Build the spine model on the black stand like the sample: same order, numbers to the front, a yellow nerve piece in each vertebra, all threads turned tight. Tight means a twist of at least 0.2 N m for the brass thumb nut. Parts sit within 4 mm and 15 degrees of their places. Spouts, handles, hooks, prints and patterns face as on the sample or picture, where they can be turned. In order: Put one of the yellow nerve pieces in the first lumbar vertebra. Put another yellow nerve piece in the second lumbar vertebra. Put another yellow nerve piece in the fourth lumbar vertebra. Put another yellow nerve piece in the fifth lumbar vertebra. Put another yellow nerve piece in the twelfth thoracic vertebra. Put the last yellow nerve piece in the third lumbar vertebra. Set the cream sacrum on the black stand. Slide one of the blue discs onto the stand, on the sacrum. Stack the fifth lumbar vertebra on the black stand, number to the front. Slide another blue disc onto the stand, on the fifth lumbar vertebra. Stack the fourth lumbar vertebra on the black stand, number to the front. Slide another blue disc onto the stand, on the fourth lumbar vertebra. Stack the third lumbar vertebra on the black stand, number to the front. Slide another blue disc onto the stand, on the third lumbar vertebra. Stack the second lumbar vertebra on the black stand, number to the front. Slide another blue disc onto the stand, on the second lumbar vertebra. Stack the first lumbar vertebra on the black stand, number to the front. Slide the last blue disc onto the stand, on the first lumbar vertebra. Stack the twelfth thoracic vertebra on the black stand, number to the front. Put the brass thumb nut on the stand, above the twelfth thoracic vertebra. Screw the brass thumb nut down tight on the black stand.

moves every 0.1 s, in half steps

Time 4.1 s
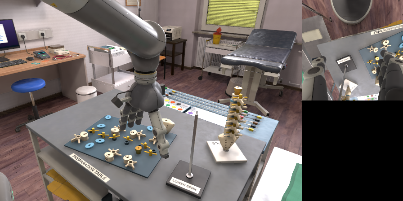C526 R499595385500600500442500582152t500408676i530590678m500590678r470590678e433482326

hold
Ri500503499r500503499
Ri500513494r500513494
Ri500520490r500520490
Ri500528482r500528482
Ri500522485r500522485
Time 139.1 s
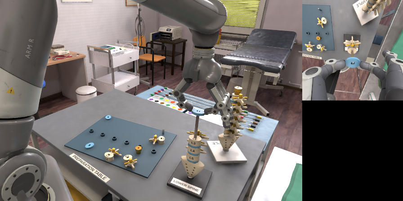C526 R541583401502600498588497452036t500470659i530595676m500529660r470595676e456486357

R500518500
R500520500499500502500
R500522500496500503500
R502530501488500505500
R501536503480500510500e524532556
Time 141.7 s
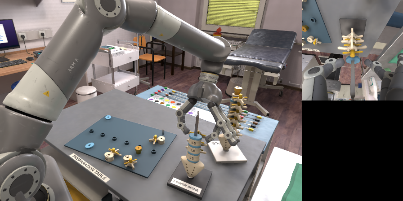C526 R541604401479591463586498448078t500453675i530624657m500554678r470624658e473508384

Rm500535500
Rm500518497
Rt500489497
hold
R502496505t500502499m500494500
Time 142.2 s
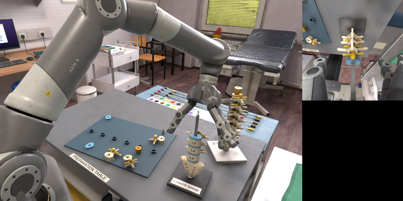C526 R541605401480590462586498448152t500410677i530624657m500590678r470624658e473508384

R508488520t500510499m500488500
R511482537m500488500
R500478551t500510499m500489500
R486478556500498500500t500508500m500489500
R472482549501492498500t500507500m500488500
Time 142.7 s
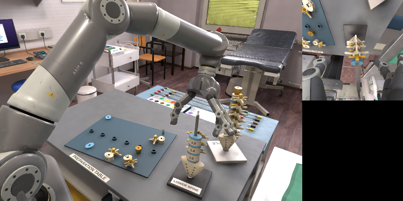C526 R541600411480590462586497449128t500422676i530624657m500573678r470624658e474511387

R459490538503482499500t500506500m500489500
R442496532505466498500t500507500m500488500
R427498531508452497500t500507500m500488500
R418502527508442497500t500508499m500488500
R418506522510436498500t500508499m500488500
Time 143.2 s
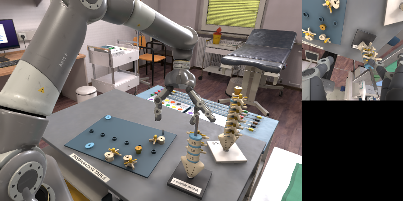C526 R525599421496593463598497483100t500432676i530624657m500555678r470624658e459501384

R421510517511434501500t500509500m500488500
R425512512511432501500t500509500m500495500
R427514509511430501500t500510500m500495500
R429516508512430503500t500510500m500496500
R430518506510430507500t500510500
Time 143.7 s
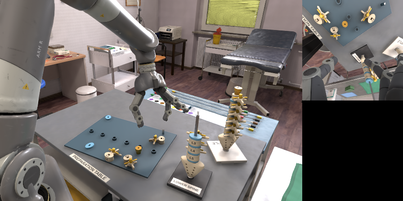C526 R504603424516596477588497547077t500444676i530624657m500545678r470624658e446489368

R433520505508430506500t500511500m500498500
R436520504507430508500t500502500i500499501m500494499r500500499
R437522502508430511500t500501500i500501500m500499500r500501499
R437526501506428510500t500502500m500497500
R437528501504428511500t500510499i500496504m500490498r500501499
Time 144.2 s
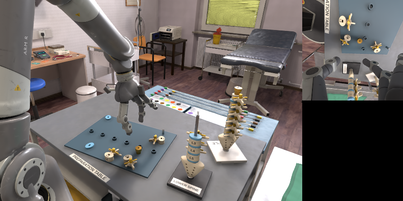C526 R487610426518598496538497593066t500451676i530625656m500540678r470622660e442483356

R439532502503430512500t500504500i500499501m500502500r500503497
R441536502503432512500i500501499r500503497
R442542501501432512500r500505496
R442546501498434513500
R445556502497436512500
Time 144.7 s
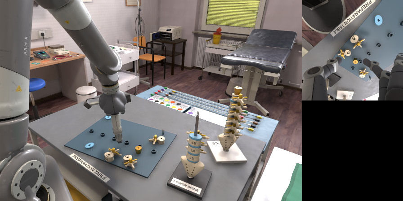C526 R470620426507600505473497596063t500456676i530623658m500542678r470624658e443483355

R450564502496438509500i500502498r500501499
R460568500496448507500
R471564499496460507500
R487552498497476505500
R496536500501488503500e508514529
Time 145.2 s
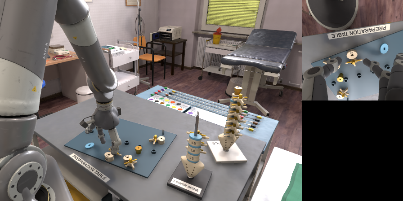C526 R460637427498600502435497576063t500455676i530623659m500542678r470625657e449489367

R498516499
R498504499500500500500
hold
hold
R503510499t500505500i500502498m500495500
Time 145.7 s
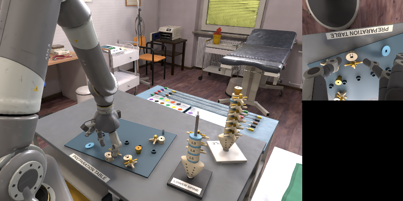C526 R460640427498600502433497574063t500455676i530623659m500542678r470625657e449489369

R503522499t500504499i500501499r500498501
R503530499t500503500i500502498m500497500r500499500
R500530500t500503499i500502498m500496499r500499500
R500524500t500508499i500499500m500489498r500497503
R500518500t500501500i500503497m500498500r500501500
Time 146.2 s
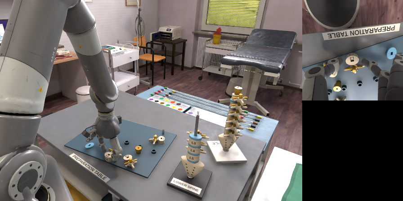C526 R460647427498600502433497574052t500461675i530621661m500535677r470623658e451493375

R500512500t500505499i500502498m500493499r500499501
R500506500t500505501i500506494m500498501r500502498
Rt500510501m500497501
Rt500505501m500497501
Rt500505500m500496500
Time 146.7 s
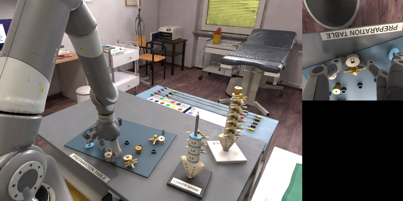C526 R460648427498600502433497574039t500468676i530619662m500531678r470624657e451494376

Rt500502499i500505496m500495499r500500501
R500496500t500506498i500502498m500489497r500496504
R501476498t500511496i500497502m500482494r500493506
R501452498i500493506r500493506
R506418496t500512497i500493505m500482495r500492506
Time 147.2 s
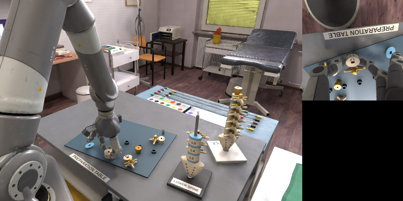C526 R460643427498600503433497574036t500469675i530614666m500529678r470619662e450491372

R516390494500498500500i500496503r500492506
R532376489i500496502r500492506
R548374483500498500500i500495503r500492505
R565380481r500492505
R578388476497496501500i500494504r500492505
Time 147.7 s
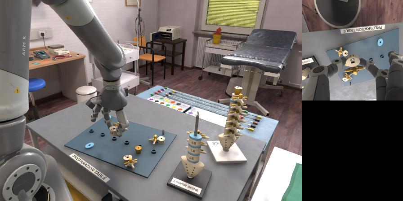C526 R470611423498600504432496573036t500470676i530607670m500529678r470607670e444481348

R589398472497496501500i500494504m500482494r500492505
R597406469498496499500
R605414467i500499500
R612422466498498499500
R618432464498498499500
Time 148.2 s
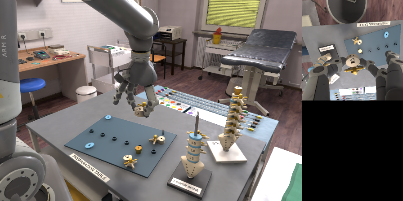C526 R497586415498600503429496571036t500470676i530602673m500529678r470600675e444479339

R621440461498496499500i500497501
R624448460
R624456460500498500500i500495502
R619470462i500495502
R606482465499498497500
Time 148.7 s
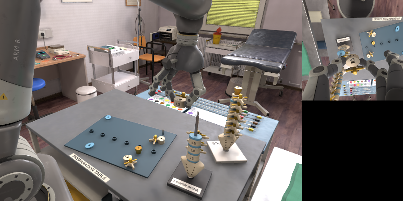C526 R530573404497600503427496569036t500470676i530598675m500529678r470600675e455482344

R577498475
R545510484
R519510494
R505502498
hold
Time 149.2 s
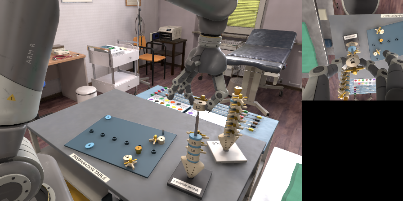C526 R542573400498600503427497568036t500470676i530596676m500529678r470599675e461484347

hold
R497508501503500499500
R496516500505502498500
R498520499504502497500
R498520499
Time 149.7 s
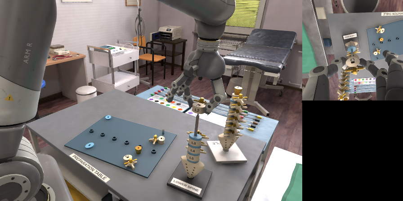C526 R541576400499600505428496569036t500470676i530596676m500528677r470599675e460484346

R499522502
R501532503
R499542502
R500546500
R499546497e506506514
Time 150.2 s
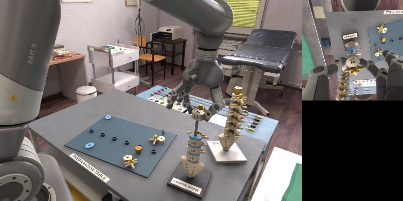C526 R541583400499600505428496569036t500470676i530596676m500529677r470599675e462484347

R498562499
R500566500500498500500
R499552497500496500500
R498536499500496500500
R498526499500496500500
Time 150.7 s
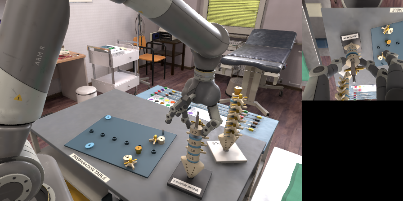C526 R541597401499600505426496567036t500470676i530596676m500529677r470599675e465487351

hold
R498504499
hold
hold
Rt500511497m500483495
Rt500501502i500504498m500493501r500504497
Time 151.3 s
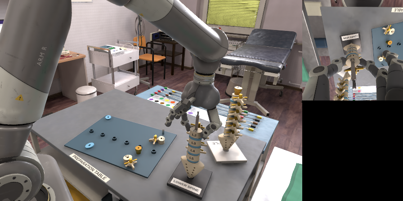C526 R541599400499600505425496566036t500470676i530596676m500529677r470599675e466487351

Rt500479507i500514493m500512505r500512493
Rt500453505i500517491m500539505r500515490
Rt500442498i500521487m500557500r500516489
Rt500454494i500516489r500513490
Ri500511491m500526495r500512491
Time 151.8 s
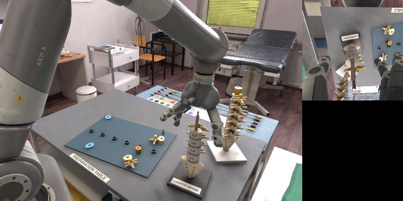C526 R541599400499600505425496566145t500414679i530620661m500582681r470619662e466487351

Ri500507494m500512496
hold
R499498497t500502499i500502498m500498499
R491496491t500510499m500489500
R482492482t500510499m500488500
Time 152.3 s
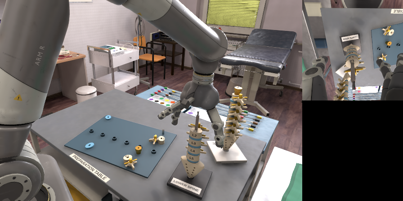C526 R540599399499600505425496566143t500415677i530624657m500581679r470623658e465486350

R467488477t500510499m500489499
R452484475t500508499m500489499
R445486480t500508500m500489500
R444490488500502500500t500507500m500488500
R441494498500506500500t500507500m500487500
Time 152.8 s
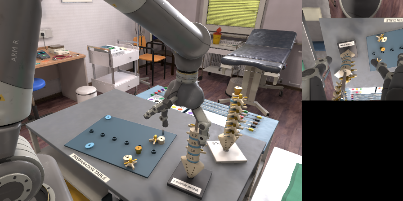C526 R526596394500600506426496567114t500427676i530625657m500564678r470623658e454481342

R434496503499510502500t500507500m500488500
R423498512499516502500t500508500m500488500
R416502521499520502500t500509500m500488499
R415506528499522502500t500509500m500488495
R418508531499524502500t500510500m500488489
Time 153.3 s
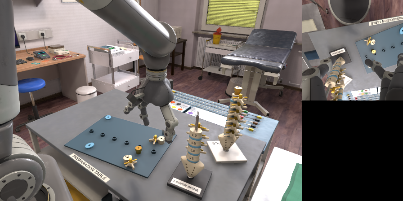C526 R505596399501600505439496579084t500438676i530625657m500545675r470623658e443479336

R421512535499524502500t500510500m500487484
R423514538499526502500t500510500m500495493
R425516539499528502500t500509500m500496493
R427518540501528503500t500511493
R429520541501528503500t500512489
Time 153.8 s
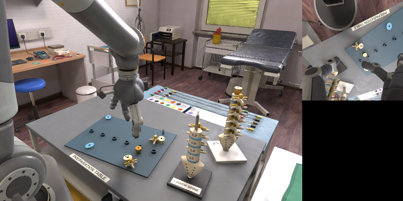C526 R484601410501600504462497592059t500452674i530625657m500534661r470623658e440478335

R431522542501530503500t500512485m500500498
R434522544502530501500t500509491m500499499
R434524544502530501500t500504501i500497503m500495498r500499500
R433528545501530503500t500499500i500501500m500501500r500502498
R437530547501530503500t500500496m500501500r500502498
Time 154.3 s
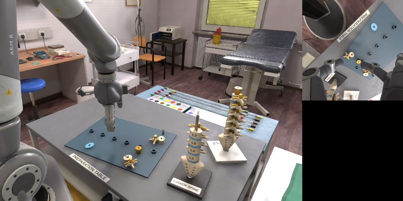C526 R465608422501600503490497599047t500463664i530625657m500532660r470621661e441479342

R438534545499530502500t500501498i500499500m500498499r500503497
R439536544500530500500t500500496i500500499m500501500r500505496
R441538544502528501500i500502498
R442542545504528502500i500503497
R445546544502528501500t500500499i500503497
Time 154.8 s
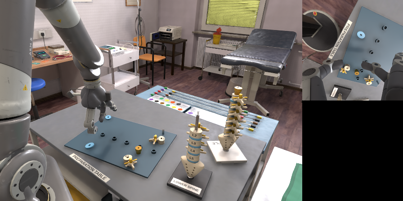C526 R449619435502600503518497598048t500463659i530621660m500534660r470623658e442483357

R448550543501526503500t500500499i500505496
R451558541501524503500i500505496r500502498
R455564538502524501500e483532567
R461570534502522501500e479534566
R466572528502518501500i500501499
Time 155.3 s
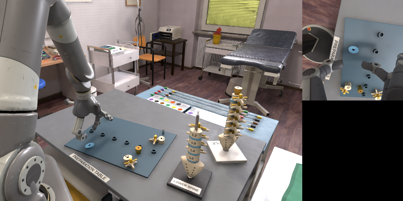C526 R436636445501600502540498592048t500463658i530625657m500534660r470623659e439492376

R480566519502514501500
R488558510502512501500
R496544505
R499530502503502499500
hold
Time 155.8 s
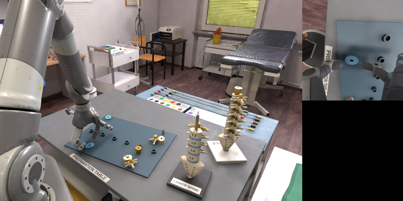C526 R434649447502600502547497588048t500463658i530625657m500534660r470623659e436500387

R501502498
hold
hold
R501508498
R501516498
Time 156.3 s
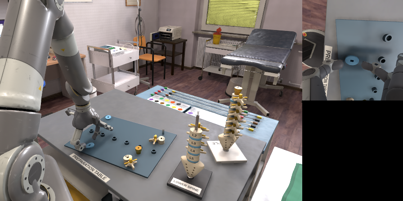C526 R434650447502600503546497588048t500463658i530625657m500534660r470623659e436500387

R501518498
R500516500t500504500m500496501r500502498
R500510500t500510500
R500506500m500495500
Rt500506500m500495500
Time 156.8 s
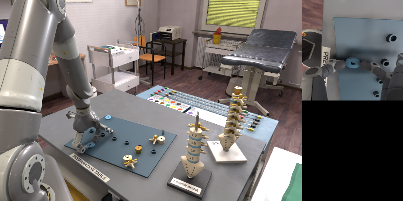C526 R434653447502600503546497589037t500471658i530625657m500530660r470622659e436502390

Rt500499500m500495500
Rt500501498i500498502m500493497r500501499
Rt500506496i500494505m500487494r500498502
R500496500i500493506m500489495r500495504
R500478500t500509496i500492506m500488495r500494505
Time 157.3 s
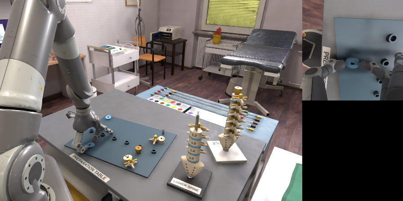C526 R434652447502600503546497589036t500469658i530619662m500528660r470618663e436502390

R502454501i500492506m500487495r500495504
R509424500500508500500t500510496i500492506r500497502
R521402499499514502500i500492505m500486494r500497502
R539390501499522502500t500511496i500492505m500485494r500497502
R558390504500528500500t500511495i500493504m500484493r500495503
